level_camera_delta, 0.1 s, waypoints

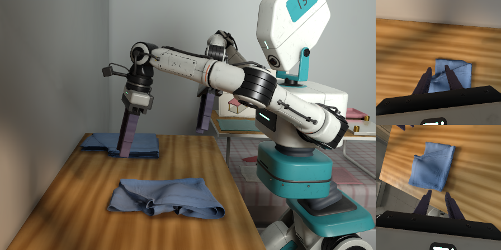R 59 327 1432, -14 89 -44, -23 40 89, 45. L -159 334 1174, -21 98 -1, -27 -5 96, 43. Base. Camera 1288, 1 22 98, 100 -4 0

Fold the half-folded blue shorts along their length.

R501503490499503499500 L503504498503494498500 B500500500
